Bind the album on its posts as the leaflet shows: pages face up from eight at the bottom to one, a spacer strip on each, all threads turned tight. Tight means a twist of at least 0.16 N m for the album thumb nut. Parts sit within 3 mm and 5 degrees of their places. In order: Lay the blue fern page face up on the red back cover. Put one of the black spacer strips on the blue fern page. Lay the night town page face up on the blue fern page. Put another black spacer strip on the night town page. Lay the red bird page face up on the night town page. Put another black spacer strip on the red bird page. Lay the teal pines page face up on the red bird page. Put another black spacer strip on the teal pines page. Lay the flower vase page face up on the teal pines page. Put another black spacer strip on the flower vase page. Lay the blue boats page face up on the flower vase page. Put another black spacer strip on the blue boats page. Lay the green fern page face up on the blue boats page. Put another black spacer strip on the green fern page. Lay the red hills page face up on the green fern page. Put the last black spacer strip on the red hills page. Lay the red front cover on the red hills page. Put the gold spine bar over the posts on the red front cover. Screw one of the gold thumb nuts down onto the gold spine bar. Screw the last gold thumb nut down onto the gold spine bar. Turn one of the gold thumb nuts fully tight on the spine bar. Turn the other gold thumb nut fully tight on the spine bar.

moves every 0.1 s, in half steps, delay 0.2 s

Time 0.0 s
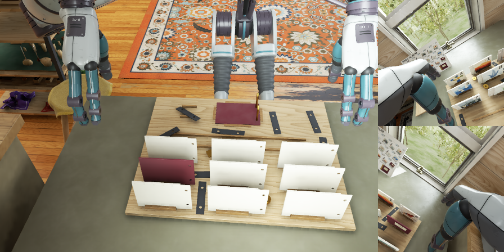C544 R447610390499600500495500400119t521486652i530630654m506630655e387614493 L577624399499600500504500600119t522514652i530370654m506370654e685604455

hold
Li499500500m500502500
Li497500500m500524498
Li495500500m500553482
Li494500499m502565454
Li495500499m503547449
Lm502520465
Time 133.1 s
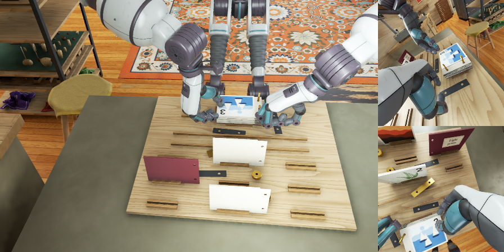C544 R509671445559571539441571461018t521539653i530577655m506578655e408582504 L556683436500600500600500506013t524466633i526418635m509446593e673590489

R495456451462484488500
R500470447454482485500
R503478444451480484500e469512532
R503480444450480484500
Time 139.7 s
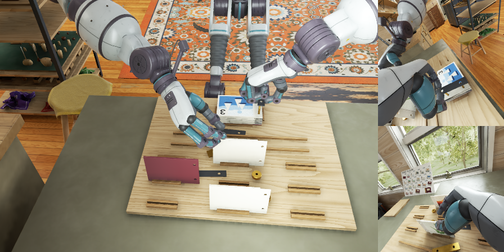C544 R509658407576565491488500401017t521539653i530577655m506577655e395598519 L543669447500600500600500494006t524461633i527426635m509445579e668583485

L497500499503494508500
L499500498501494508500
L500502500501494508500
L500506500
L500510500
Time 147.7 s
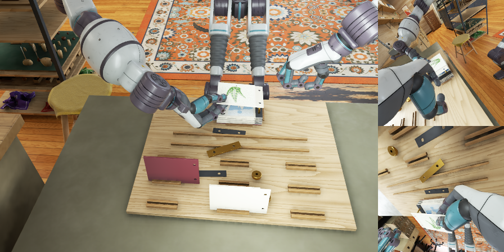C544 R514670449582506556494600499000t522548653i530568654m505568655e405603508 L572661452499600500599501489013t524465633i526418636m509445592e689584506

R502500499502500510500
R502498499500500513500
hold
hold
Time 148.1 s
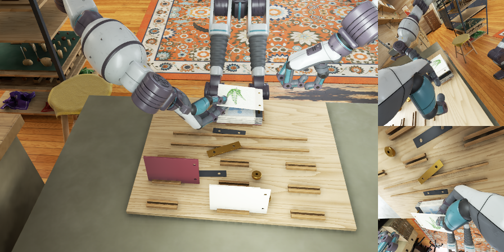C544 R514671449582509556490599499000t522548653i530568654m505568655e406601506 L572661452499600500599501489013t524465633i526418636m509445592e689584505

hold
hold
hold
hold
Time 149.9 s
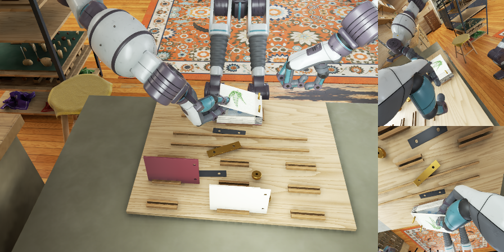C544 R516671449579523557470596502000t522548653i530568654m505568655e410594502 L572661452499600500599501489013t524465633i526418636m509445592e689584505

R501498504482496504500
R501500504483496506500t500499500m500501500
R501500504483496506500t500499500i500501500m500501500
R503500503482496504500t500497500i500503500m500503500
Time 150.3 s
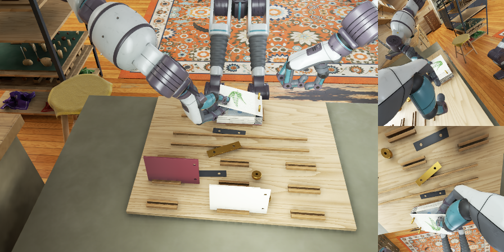C544 R516671449577532556468594490003t522546653i530570655m505569655e409590503 L572661452499600500599501489013t524465633i526418636m509445592e689584505

R503498501481496507500t500493500i500507500m500507500 L497500499499498498500
R501500502481498513500t500495500i500507500 L482504485500486500500
R500500500482498519500 L464510471500474500500
R500504500480500522500i500501500 L448518457500462500500
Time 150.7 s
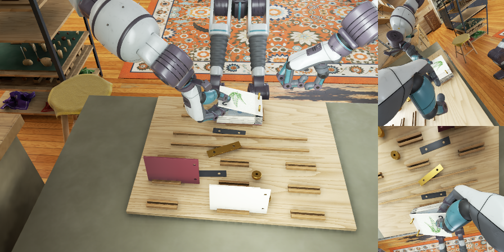C544 R516672450573542553464591477010t521543653i530574655m505572655e408587504 L572661452500600500599500489013t524465633i526418636m509445592e689583505

R499506498481500524500i500499500m501502500 L438522446498454501500
R494506496485500523500m501502500 L433524444498450501500e447470449
R488506491486500520500e516468490 L430522442498448501500e439464443
R477500485490500514500i500499500e508472497 L428520443497448499500
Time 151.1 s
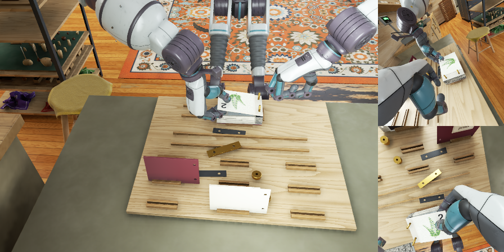C544 R515673450565560546451580465017t521540653i530578655m506576655e409579503 L561665443500600501599500515013t524465633i526418636m509445592e683582498

R471488479495500508500e504486499 L428522443496448499500e441520449
R472462480497500503500m499500500e491480512 L430524442496448501500
R471438485496498499500m500499500e481472524 L432524442496448501500
R452434496485494495500e451478554 L430522442496448499500
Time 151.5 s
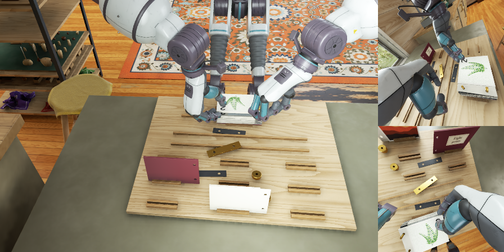C544 R511673446558570542443571459017t521540653i530577655m506578654e411574503 L546669431500600501586499551013t524465633i526418636m509445592e669579486

R424446508473490489500m500499500e421492588 L428520443496448499500
R405454515462486484500 L428518443496450499500
R396466518459482481500 L429520445497450499500
R392470520456482478500 L431524444498450501500e402532459
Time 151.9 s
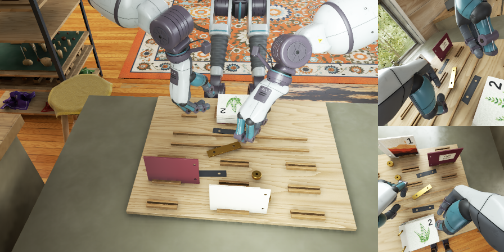C544 R501660444559573536447568449016t521540653i530576655m506577654e401570514 L532675419500600501561499579013t524465633i526418636m509445592e653586475

R390468521454482478500e414546663 L432524442496448499500e393528462
R389468521454482478500e429546662 L433522445496450499500e390528467
R390468519454482478500e448548655 L437518448497454499500e391524474
R392472520456482478500e464548643 L451516458497462499500
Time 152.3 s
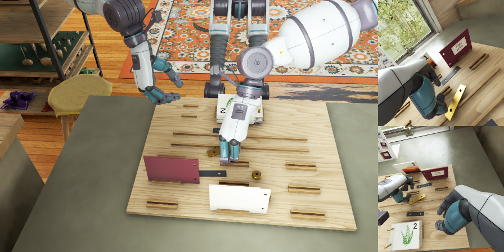C544 R478653448565573521465553423016t521540653i530576655m506576654e380578546 L517680407499600501528499596013t524465633i526418636m509445592e632592466

R400474517458484479500 L464512471497472499500
R419478512466488483500 L481506483497486499500
R443484508476490487500
R472492504487494494500
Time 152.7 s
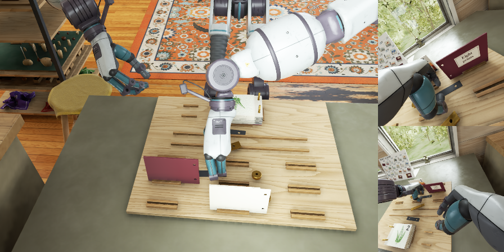C544 R455647452574567507483528406016t521540653i530576655m506576654e371587576 L506683398499600501500499600013t524465633i526418636m509445592e613597462

hold
R499500498
hold
hold
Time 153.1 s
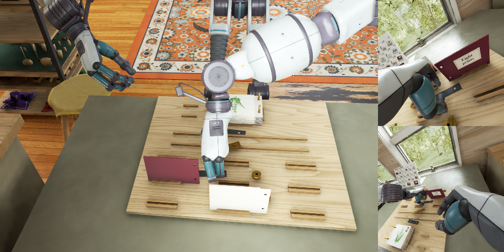C544 R448644453577564503489518402016t521540653i530576655m506576654e371590584 L506683397500600500499500600013t524465633i526418636m509445592e611597462

hold
hold
R502500499 L500514500
L500528500501500502500
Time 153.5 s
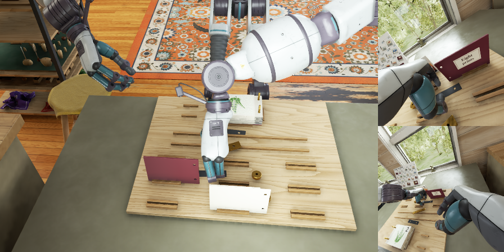C544 R447644453577564503489518402016t521540653i530576655m506576654e371590584 L506683397500600500499500600013t524465633i526418636m509445592e611597462

L500532500
R500500500 L500522500
L500510500
hold
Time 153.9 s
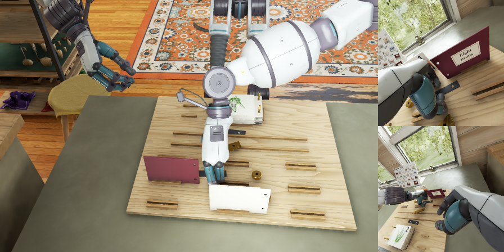C544 R448644453577564503489518402016t521540653i530576655m506576654e371590584 L506688397499600501499499600013t524465633i526418636m509445592e611600462

hold
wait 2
Lt500497500i500503500
Lt500495500i500505500
hold
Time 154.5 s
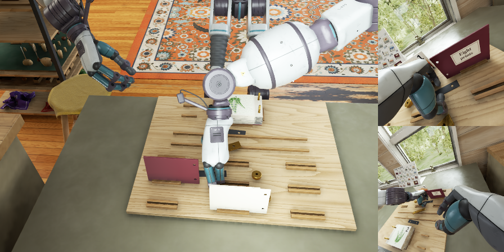C544 R448644453577564503489518402016t521540653i530576655m506576654e371590584 L506689397499600500499500600013t524465633i526419635m509445592e611601462

Li500505500
Li500504500
Lt500499500i500504500
Lt500501500i500501500
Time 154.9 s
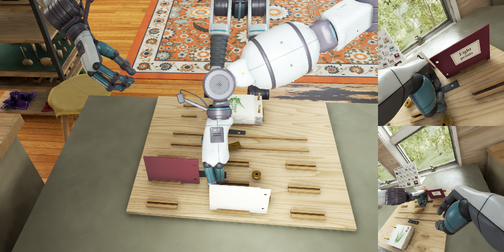C544 R448644453577564503489518402016t521540653i530576655m506576654e371590584 L506689397499600500499500600005t524461633i526424635m509445592e611601462

Lt501498498i501503498m500500498
Lt501494497i501506497m500501496
Li501507497
Lt500492497i501508497m500500496
Lt501492497m500500496
Lm500500496
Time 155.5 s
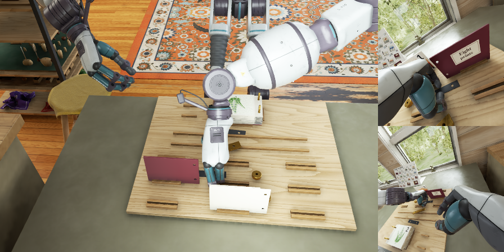C544 R448644453577564503489518402016t521540653i530576655m506576654e371590584 L506689397499600500499500600005t524461633i527425635m509446589e611601462

Lm500500496
hold
Lm500500496
L501490502
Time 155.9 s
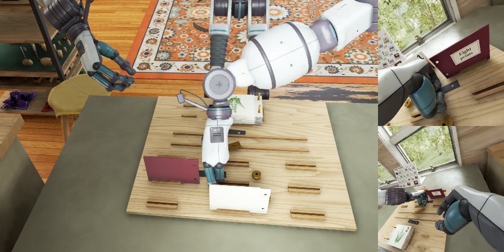C544 R448644453577564503489518402016t521540653i530576655m506576654e371590584 L506689397499600500499500600005t524461633i527425635m509446584e611601462

L501472502e506478500
L508448510500510500500m500499498e526462501
L519432529500526500500e558452507
L532430548500538500500e584452514
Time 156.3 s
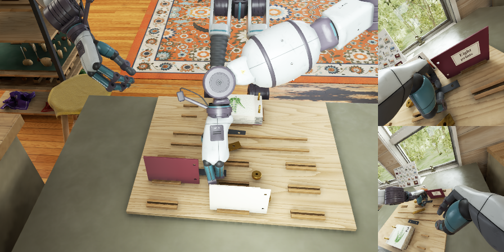C544 R448644453577564503489518402016t521540653i530576655m506576654e371590584 L506687397499600500499500600005t524461633i527425635m509446580e611600462

L542432557500548500500e597452522
L544444563502554499500e599460528
L545454565503554501500e594466532
L545464565503554501500e591472535
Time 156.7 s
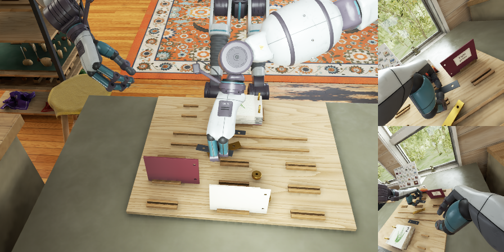C544 R448644453577564503489518402016t521540653i530576655m506576654e371590584 L512672406499600499524501597006t524461633i527425635m509445579e627589465

L545474565503556501500e586476537
L545486565503556501500
L545494565503554501500
L545502565504554501500
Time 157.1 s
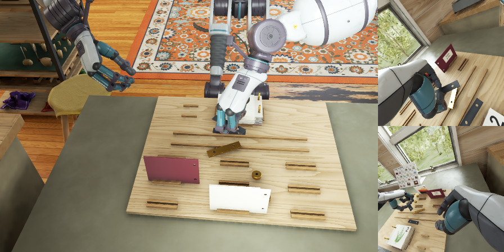C544 R447644453577564503489518402016t521540653i530576655m506576654e371590584 L521664420499600499561501579006t524461633i527425635m509445579e646583472

L543506565504556499500
L545510565502556499500e552498532
Re502500499 L545516565503554501500e547508530
L544518563503552501500e540520528
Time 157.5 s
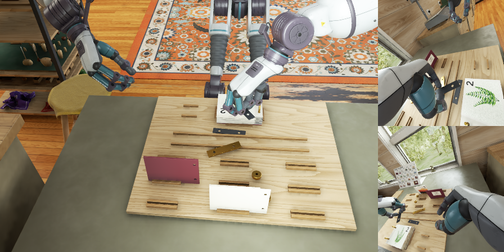C544 R448644453577564503489518402016t521540653i530576655m506576654e371590584 L531663434500600499587501549006t524461633i527425635m509445579e660582480

L541516560503552501500
L536522553504546499500
L527516539504534499500
L515510524502522499500
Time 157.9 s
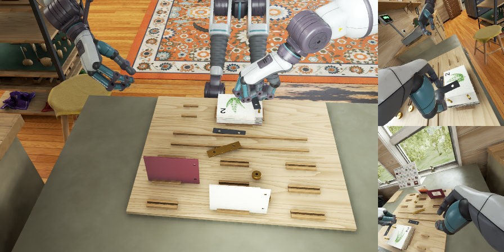C544 R448644453577564503489518402016t521540653i530576655m506576654e371589584 L540667448499600499599501512006t524461633i527425635m509445579e670585486

L506504511
hold
L500500500502500499500
hold
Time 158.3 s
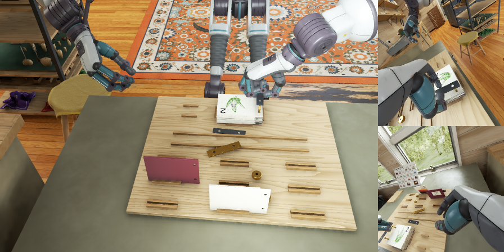C544 R448644453577564503489518402016t521540653i530576655m506576654e371589584 L544669453499600499600501494006t524461633i527425635m509445579e672589488

hold
hold
hold
L499506496503496503500
L500512494504492505500
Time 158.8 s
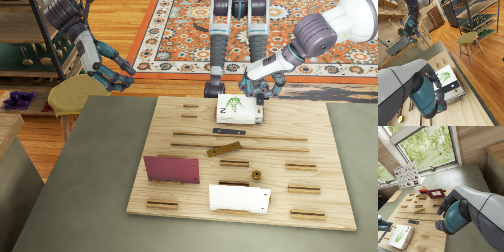C544 R448644453577564503489518402016t521540653i530576655m506576654e371589584 L544669454499600500600501494006t524461633i527425635m509445579e672589488

L501514496
L501512497
L500512500e497496497
L500512500e497496497
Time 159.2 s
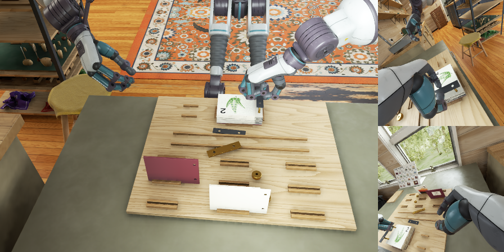C544 R448644453577564503489518402016t521540653i530576655m506576654e371589584 L544671453497600502600503498006t524461633i527425635m509445579e673590489

L500510500e500504500
L500508500e500504500
L500506500
L500504500
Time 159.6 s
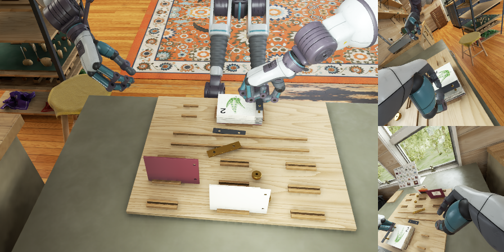C544 R447644453577564503489518402016t521540653i530576655m506576654e371590584 L543673453497600502600503498006t524461633i527425635m509445579e672591488

hold
hold
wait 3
L501512502499498503500
L501522502499498504500
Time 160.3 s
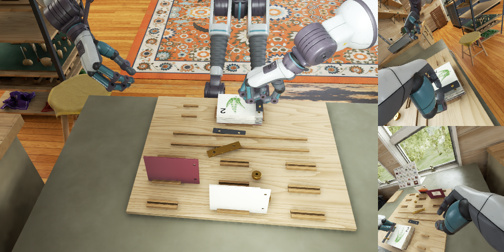C544 R448644453577564503489518402016t521540653i530576655m506576654e371590584 L544674453497600502600503498006t524461633i527425635m509445579e672591488

L503518501
hold
hold
hold
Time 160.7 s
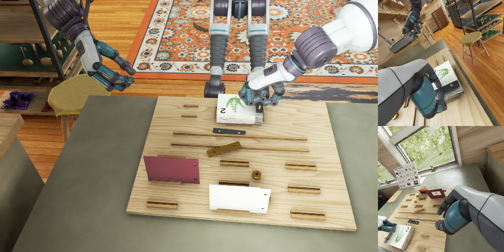C544 R448644453577564503489518402016t521540653i530576655m506576654e371590584 L544677453495600502600505499005t524461633i527426635m509445579e673593489

R518500474497500499500t500498500i500501500m500501500 Lt500493498i501506498
R538500446i500502500m500502500 Lt500498499i500502499
R556504420496500501500 Lt500501500i500499500
R562504407494500502500
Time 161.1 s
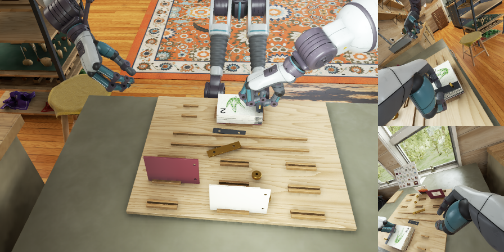C544 R449644451577563502489517402017t521539653i530577655m506577654e371589582 L544677453495600501600505499005t524461633i527427635m509445579e673593489

R569504403494500500500e525480387 Lt500501500i500498500
R569502403494502500500 L500496500t500502500
R568500401494502500500 L500486500t500504500i499497500
R568502401494502500500 L504472499t500504500i499494500m500501505
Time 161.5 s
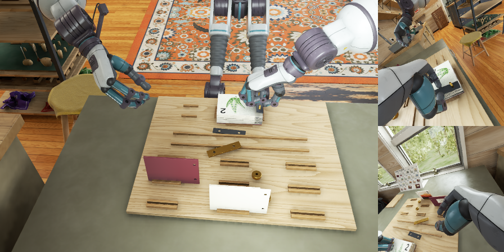C544 R462645432577564501490514402020t521538653i530578655m506578654e375586560 L544677453495600502600505499006t524462633i527426635m509445579e673593489

R568502401494502502500e552486390 L518458498500502500500t500502500m500502509
R568504401492502503500e554484397 L538450499499504498500m500501510
R570502400492502501500e558490402 L563456498499506498500m499500508
R568506401494502500500 L582468498499508496500e549490548
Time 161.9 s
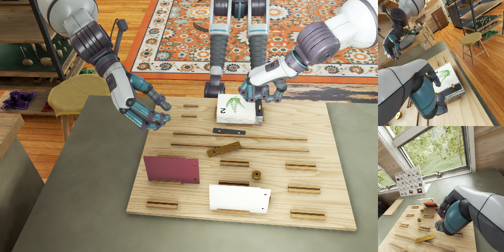C544 R477645411577564499489511401020t521538653i530578655m506578654e384584536 L545672453495600501600505498012t524466633i526420635m509446584e675591490

R568510401492502501500 L588472496499510496500m500499503e548488551
R566522402492502503500 L582478496499508496500i500499500e543494548
R561540410492502503500 L563486498501506496500e529498534
R555542416492504501500 L544486497501504497500e519494523
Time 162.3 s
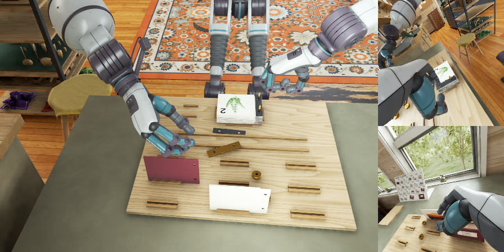C544 R492646389577564496489506401020t521538653i530578655m506578654e398585515 L561663452497600500600503492012t524465633i526419635m508446592e685588500

R539544437494504500500 L523494498
R527530456
R511518479
hold
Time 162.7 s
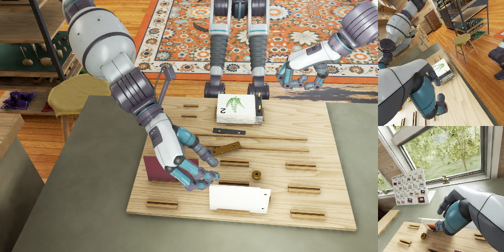C544 R504655372576564493489502401020t521538653i530578655m506578654e412593500 L572661451499600500599501489013t524465633i526418635m509445593e690588506

R498500501
R498500501498500501500
L500500500500502500500
hold
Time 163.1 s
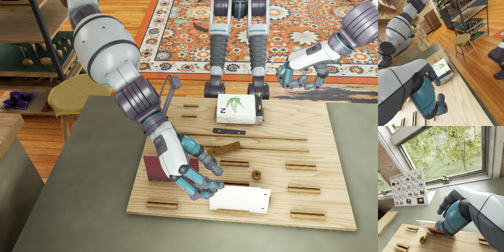C544 R505657370576564491488501401020t521538653i530578655m506578654e415595498 L571661452499600500599501489013t524465633i526418635m509445593e690588506

hold
hold
R500522500 L500500500
R500546500
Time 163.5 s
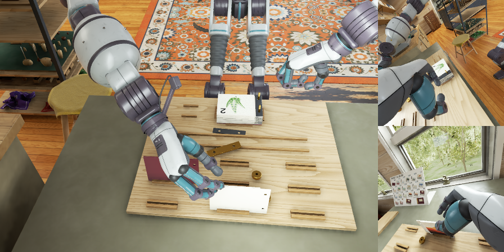C544 R505657369576564491488501401020t521538653i530578655m506578654e415595498 L572661452499600500599501488013t524465633i526418635m509445593e690588506

R500554500
R500544500
R500524500
hold
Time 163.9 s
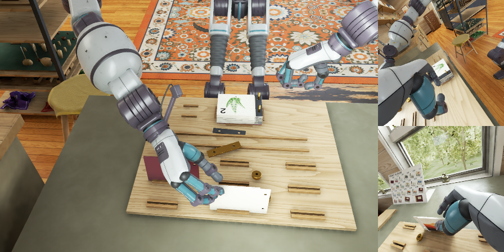C544 R505665370576564492488501401020t521538653i530578655m506578654e416600498 L572661452499600500599501488013t524465633i526418635m509445593e690588506

hold
hold
Rt500503500i500498500m500498500
Rt500506500i500494500m500495500
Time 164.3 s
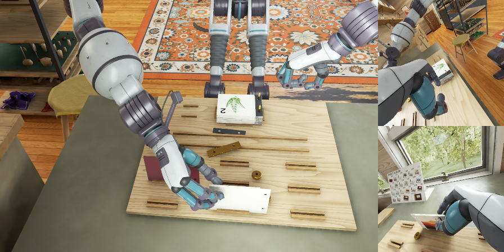C544 R505668370576564491488501401020t521538653i530578655m506578654e416603498 L572661452499600500599501488013t524465633i526418635m509445593e690588506

hold
Rt500505500i500494500m500495500
Rt500505500i500494500m500495500
Rt500505500i500494500m500495500
